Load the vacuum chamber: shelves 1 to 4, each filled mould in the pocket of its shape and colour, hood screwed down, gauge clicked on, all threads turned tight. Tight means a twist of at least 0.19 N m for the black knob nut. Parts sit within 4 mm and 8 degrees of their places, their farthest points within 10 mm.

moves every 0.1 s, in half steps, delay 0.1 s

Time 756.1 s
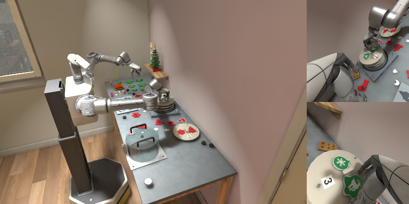C532 R520726626500600500580500560052t511504634i516598635m507548578r489544569e491668521 L458690667500600500400500510043t512490634i516409635m507453580r489456571e351650704

R533470428502472500500t501505500e517472426
R548484398502460502500t501505500i500495500
R554502383500454502500t500502500i500498500
R557516379500452502500t500506500i500494500m500500497r500500498
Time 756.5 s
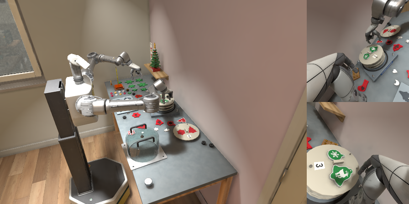C532 R529723608500600500563500578043t512510634i516592635m507547580r489544571e494662501 L458690667500600500400500510043t512490634i516409635m507453580r489456571e351650704

R559526380500450500500t500502500i500498500m499500500r500499500
R559530382500452500500t500504500i500496500m500500499
R557530379500452500500t500499500i500501500m500500502r500500501
R557530379500452502500m500500501
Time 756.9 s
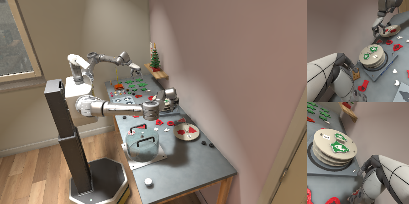C532 R539728588500600500537500593038t512513634i516588635m507547579r489543571e493662487 L458690667500600500400500510043t512490634i516409635m507453580r489456571e351650704

R557530381500452502500
R554530383500452500500
R554530385500452500500e499540506
R551528392498454500500e504532529
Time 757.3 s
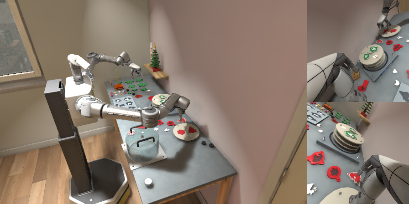C532 R553735561501600501500499600040t512512634i516590635m506547580r489543571e491669478 L458690667500600500400500510043t512490634i516409635m507453580r489456571e351650704

R543524405498460502500e507526548
R529518432498470502500
R515510458498482502500
R505504479498490500500
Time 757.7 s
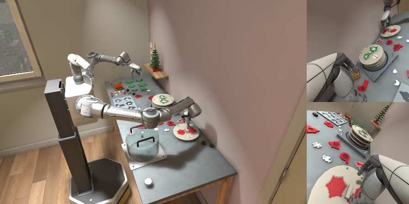C532 R560739547500600501479499598040t512512634i516590635m506547580r489543571e492673482 L458690667500600500400500510043t512490634i516409635m507453580r489456571e351650704

hold
hold
hold
hold
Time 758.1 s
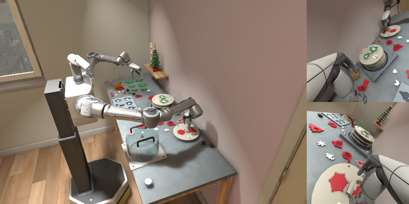C532 R560739545500600501477499597040t512512634i516590635m506547580r489543571e492673485 L458690667500600500400500510043t512490634i516409635m507453580r489456571e351650704

hold
R496498499
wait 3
R498510500
R500522500498502500500
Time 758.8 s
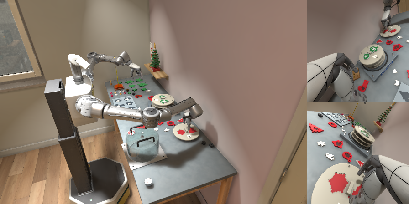C532 R560739545500600500477500597040t512512634i516590635m506547580r489543571e492674485 L458690667500600500400500510043t512490634i516409635m507453580r489456571e351650704

R500534500
R500536500i500498500
R498534498t501504500i500495500
R496526497t501507500i500492500
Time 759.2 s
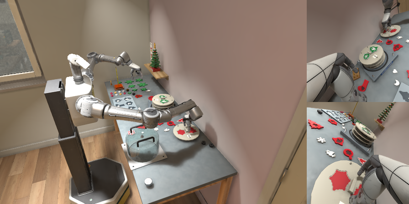C532 R561746546500600499478500597040t512512634i516589635m506547580r489543571e492678489 L458690667500600500400500510043t512490634i516409635m507453580r489456571e351650704

R496514497t502510500i500490500
Rt501508500i500489500
Rt501507500i500495500
Rt501507501i499500500
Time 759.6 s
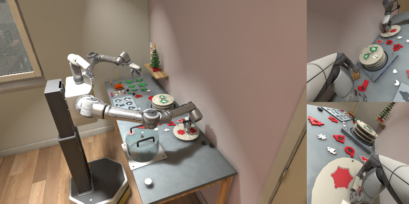C532 R561749546500600499478500597026t514521634i516579636m506547580r489543571e492679489 L458690667500600500400500510043t512490634i516409635m507453580r489456571e351650704

R496498497t500507498i501488497m500500499r500500499
Rt501523493i504470490m500500497r500500497
Rt503537485i507456480m500500496
Rt504540484i507460481r500500497
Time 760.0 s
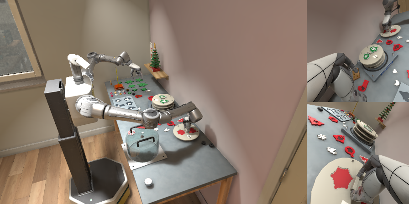C532 R561749545500600499478501597021t514523634i517574635m507547578r489544569e492679489 L458690667500600500400500510043t512490634i516409635m507453580r489456571e351650704

Rt505544482i507458480m500500497r500500497
Rt505543482m500500497r500500497
Rt504540485i507459482m500500497r500500497
Rt503535488i506463485m500500497r500501497
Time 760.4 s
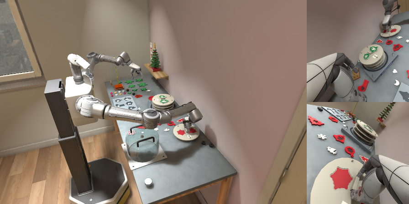C532 R561749545500600499478501597020t514525633i517574635m507547574r489544565e492679489 L458690667500600500400500510043t512490634i516409635m507453580r489456571e351650704

Rt502531490i505467488m500500497r500501497
R496496499t502526493i504471491m500500497r500501497
Rt501522495i503476493m500500497r500501498
Rt501519495i503479494m500501497
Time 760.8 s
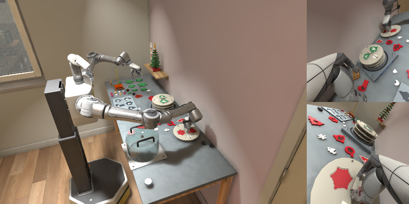C532 R561749546500600499478501597021t514524634i516574635m507547571r489545562e492679489 L458690667500600500400500510043t512490634i516409635m507453580r489456571e351650704

Rt501515497i503484496r500502499
Rt500513498i502487497m500501499
R496490497t501518496i503482495
R496478497t501524494i503478493
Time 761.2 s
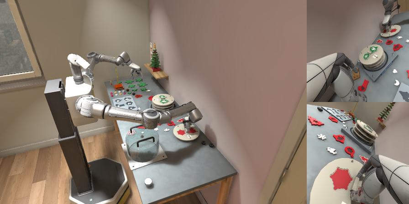C532 R561749546500600499478501597023t514522634i516574635m507548568r489547560e492679489 L458690667500600500400500510043t512490634i516409635m507453580r489456571e351650704

R496464501502502498500t501525493i503477492
R491452509502506498500t502527492i504474491e505474483
R482444528502514500500t502528492
R471440554500530500500t502528492i505473491
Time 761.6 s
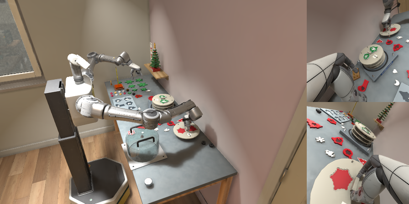C532 R560742547501600500480500598022t514523634i517573635m507548568r489547560e492674483 L458690667500600500400500510043t512490634i516409635m507453580r489456571e351650704

R462444575500540500500t502529492
R457444584502544500500t502528492e499454478
R456444588502546500500t502528492
R456444588502546498500t502528492
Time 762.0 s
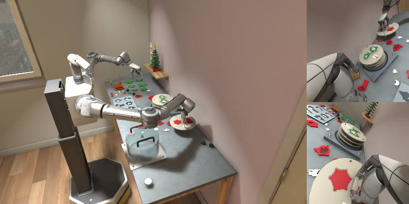C532 R554733560500600499504501600022t514523634i519573636m507548568r489547560e491667477 L458690667500600500400500510043t512490634i516409635m507453580r489456571e351650704

R456444588502546498500t502527493i501474491
R456446586502546500500t502527493
R456446588502546500500t502527492
R456450588502546500500t503526493i503475492
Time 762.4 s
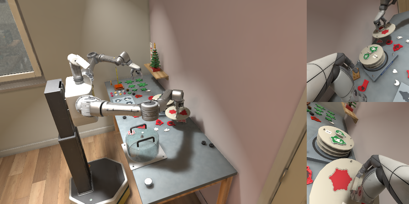C532 R544721580500600500539500592022t514523634i517573635m507548568r489547560e492654482 L458690667500600500400500510043t512490634i516409635m507453580r489456571e351650704

R456456588502548500500t503525493i503476492
R456470586502548500500t502524494e507494574
R458480587502546498500t503524494e505498586
R456488586500546498500t503524494i502477493e502504595
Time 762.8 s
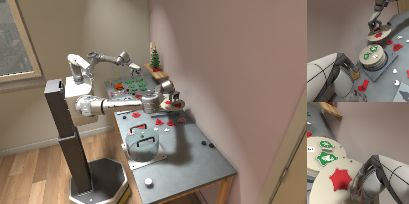C532 R536713599500600500567500574022t514523634i518574635m507548568r489547560e494651496 L458690667500600500400500510043t512490634i516409635m507453580r489456571e351650704

R457492584500546500500t503524494e496504603
R456494586502546500500t503524494e491506614
R458496587502546500500t503523494e482502617
R456500586500546500500t502522495i502478493
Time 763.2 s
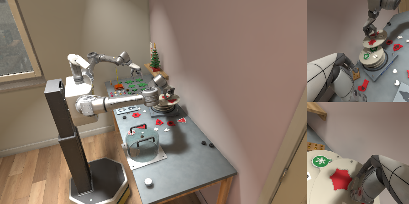C532 R529712615500600500585500553022t514523634i517574636m507548568r489547560e493652512 L458690668500600500400500510043t512490634i516409635m507453580r489456571e351650704

R459504581500544500500t502521495
R462512575500540498500t503521495i503479494
R471516556500532498500t503521495
R478514537500522498500t502521495
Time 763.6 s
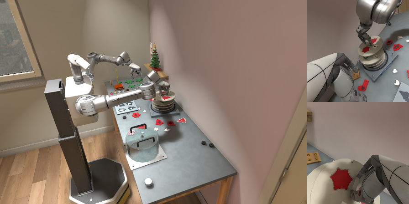C532 R520714634500600500598500522022t514523634i517574635m507548568r489547560e485655539 L458690668500600500400500510043t512490634i516409635m507453580r489456571e351650704

R489506517500512500500t503523494i503478493
Rt503525493i503476492
R498498498t503526493i502475491
Rt503527493i502473491
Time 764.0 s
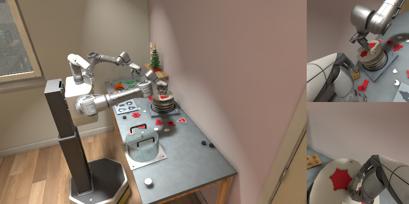C532 R518716637500600500599500514022t514523634i518574636m507548568r489547560e483656544 L458690667500600500400500510043t512490634i516409635m507453580r489456571e352650704

Rt503528492
Rt503527493i504474492
Rt503524494i504476493
Rt503522494i504478493
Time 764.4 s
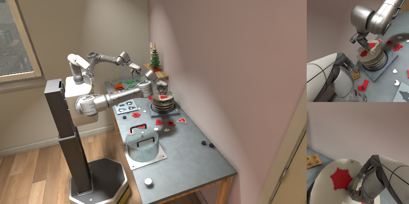C532 R518716638500600500599500514022t514523634i516574635m507548568r489547560e483656544 L458690668500600500400500510043t512490634i516409635m507453580r489456571e351650704

R501496496t502520495i503480494
Rt502518496i503482495
Rt502518496
Rt502519496
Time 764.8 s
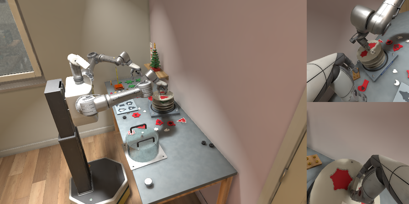C532 R518716637500600500599500514022t514523634i516574636m507548568r489547560e483656544 L458690667500600500400500510043t512490634i516409635m507453580r489456571e351650704

R499498496t502520495i502481494
R499506496506502499500t502522495i502479494
R501514494510502500500t503523494i503479493
R501516494508502499500t503524494i504478493
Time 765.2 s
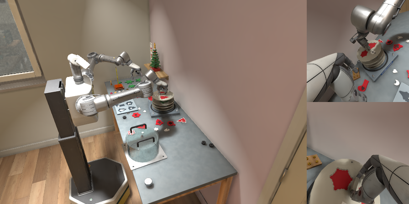C532 R518717638500600502599499513022t514523634i516574635m507548568r489547560e484658542 L458690668500600500400500510043t512490634i516409635m507453580r489456571e351650704

R501514494t503523494e502510498
R498512498502500500500t502525494i503477493e499506504
R498510498t503526493i503476492
R498506498t503526493
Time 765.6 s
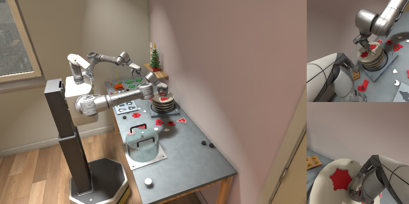C532 R519721637500600505599499513022t514523634i516573635m507548568r489547560e484659541 L458690667500600500400500510043t512490634i516409635m507453580r489456571e351650704

Rt502525493
Rt502524494i503477493
Rt502524494
Rt502523494
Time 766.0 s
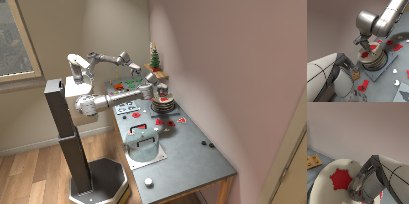C532 R519721637500600505599499513022t514523634i516573635m507548568r489547560e484659541 L458690667500600500400500510043t512490634i516409635m507453580r489456571e351650704

R497496495t502522494i504478493
R497498495t502516497i503484496
Rt501506499i501494499
Rt500499500i499500500
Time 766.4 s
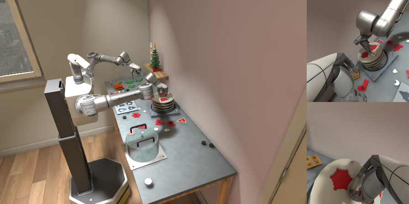C532 R519721637500600505599499513022t514523634i517574636m507548568r489547560e484659541 L458690667500600500400500510043t512490634i516409635m507453580r489456571e351650704

Ri499500500
Rt500499500i500501500
hold
Rt500498500i500503500
Rt499494500i500508499m500499504r500499503
Rt499493500i500509499m500499506r500497506
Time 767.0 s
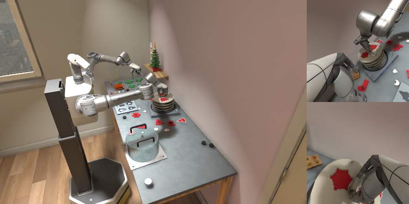C532 R519721637500600505599499513026t514520634i516577636m507548568r489547560e484659541 L458690667500600500400500510043t512490634i516409635m507453580r489456571e351650704

Rt499496500m500500506r500497507
Rt500501500i500502500m500500507r500498507
Rm500500506
R499496496t500499500i500502500r500500503
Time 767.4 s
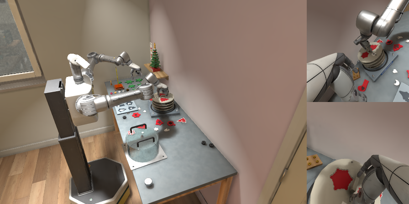C532 R519721637500600505599499513035t513515634i516585635m507547577r489543569e484659541 L458690667500600500400500510043t512490634i516409635m507453580r489456571e351650704

R499486496m500500502
R498474498r500500501
R498466498
R498468498m500500501
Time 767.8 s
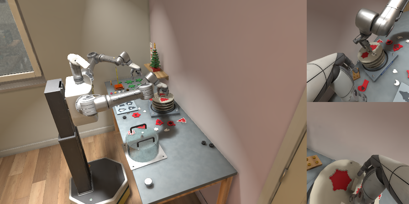C532 R519719637500600505599499513037t513514634i516587635m507547579r489543571e484658541 L458690667500600500400500510043t512490634i516409635m507453580r489456571e351650704

R498478498
Ri500501500
hold
hold
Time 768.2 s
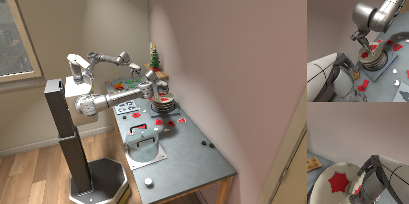C532 R519715637500600505599499513038t513514634i516588635m507547580r489543571e484656541 L458690667500600500400500510043t512490634i516409635m507453580r489456571e351650704

R498490498
R498480498
R499474496
R499478496
R498484498
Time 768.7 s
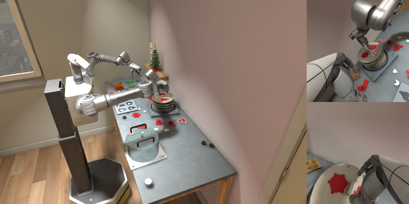C532 R519712637500600505599499513038t513514634i516588635m507547580r489543571e484654541 L458690667500600500400500510043t512490634i516409635m507453580r489456571e351650704

hold
hold
hold
B499500500
B493497500
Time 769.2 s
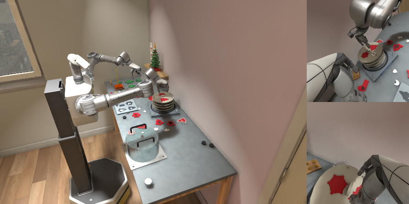C532 R519711637500600505599499513038t513514634i516588635m507547580r489543571e484654541 L458690668500600500400500510043t512490634i516409635m507453580r489456571e351650704

B481491500
B467484500
B455478500
R492490489 B447474500
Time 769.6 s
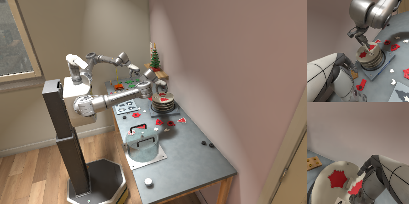C532 R512711631500600505599500513038t513514634i516588635m507547580r489543571e475653531 L452690661500600499400500510043t512490634i516409635m507453580r489456571e342650695

B444472501
B445473501
B449475501
B457479500
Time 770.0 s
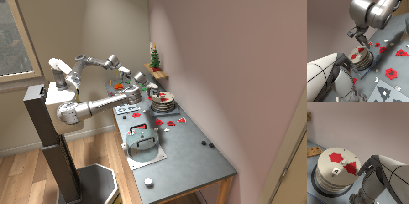C532 R496710614500600505599499513038t513514634i516588635m507547580r489543571e462654518 L435689644500600500400500510043t512490634i516409635m507453580r489456571e329650681

B469484500
B482491500
hold
hold
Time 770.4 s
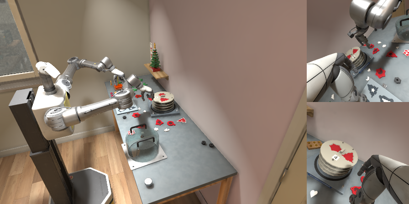C532 R485710603500600506599499513038t513514634i516588635m507547580r489543571e451654507 L424689633500600500400500510043t512490634i516409635m507453580r489456571e318650670

hold
hold
hold
hold
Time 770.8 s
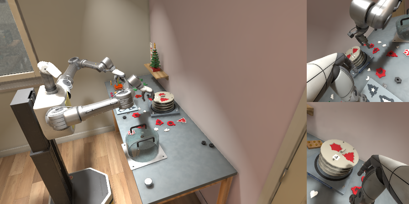C532 R486711604500600505599499513038t513514634i516588635m507547580r489543571e451654507 L425690634500600500400500510043t512490634i516409635m507453580r489456571e318650670

hold
hold
R500486498 L504508486500502500500t500501500i500499500
R500470488 L507516469500506500500
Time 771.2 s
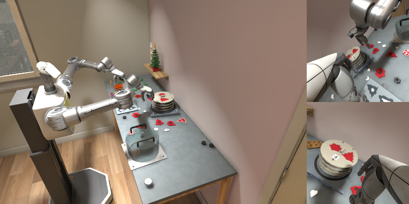C532 R485711603500600505599499513038t513514634i516588635m507547580r489543571e451654507 L425690634500600500400500510043t512490634i516409635m507453580r489456571e318650670

R500462458500494502500 L515534442500514500500
R502470423500490502500 L523550418500518500500
R505482389500486502500e537484388 L532566398500522500500
R505492373498482502500e534488374 L535572390502526500500
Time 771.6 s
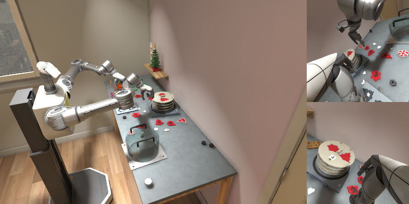C532 R485705596500600505599499516038t513514634i516588635m507547580r489543571e454650498 L428697624500600499402500518044t512491634i516408635m507453580r489456571e326658671

R505496363498480502500e525488360 L534576386500528500500
R503498363498480502500 L532576385500526498500
R503496363498482502500 L533576388500526498500
R504496365498482502500 L533574388500526500500
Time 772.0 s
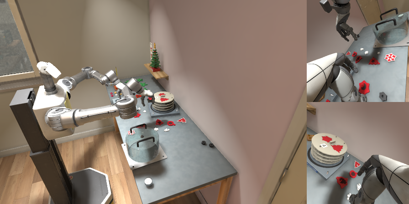C532 R487704567499600504595499531038t513514634i516588635m507547580r489543571e460648463 L436714599500600500407500537044t512491634i516408635m507453580r489456571e350680666

R505498363498480500500e482492364 L533576388500526500500
R505498363496480499500 L533576388500526498500
R503498363496482501500 L533576388500526498500
R503498363498482502500 L533574390498526498500
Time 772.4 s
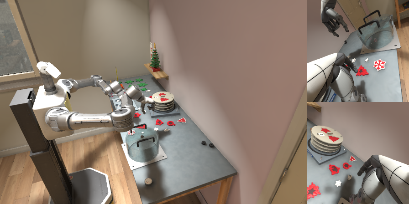C532 R488703543500600503591499542038t513514634i516588635m507547580r489543571e457646441 L442728579500600500415499552044t512491634i516408635m507453580r489456571e364692658

R505498363498480502500e440486374 L532570398498524500500
R504496365498480500500e431482380 L528562409500522500500
R504496367498482500500e426478391 L520544434500516498500
R502496369498482500500 L510526459498510498500
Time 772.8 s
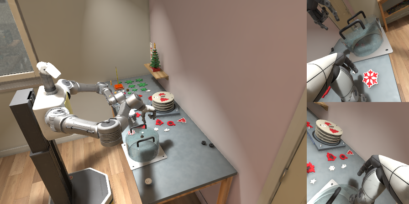C532 R489703512500600502584499555038t513514634i516588635m507547580r489543571e441643409 L450744555499600501426499567044t512491634i516408635m507453580r489456571e380705642

R502496369498482502500 L502512484
R501496373498482502500 L500504498
R504496383498482500500
R504496397498484500500
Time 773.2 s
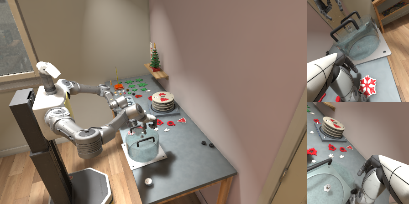C532 R490703489499600501577500564038t513514634i516588635m507547580r489543571e427639395 L451747552500600500428500569044t512491634i516408635m507453580r489456571e381706640

R501498425498490500500 L498498502
R499498455498494500500
R499498480
R499496494
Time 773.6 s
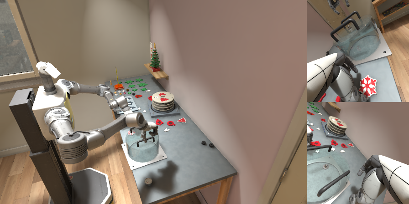C532 R491703472500600500571500570038t513514634i516588635m507547580r489543571e416637388 L451747552500600500428500569044t512491634i516408635m507453580r489456571e380706640

R498496502500500500500
hold
L498500502
L496510501500496498500
L494524501498494498500
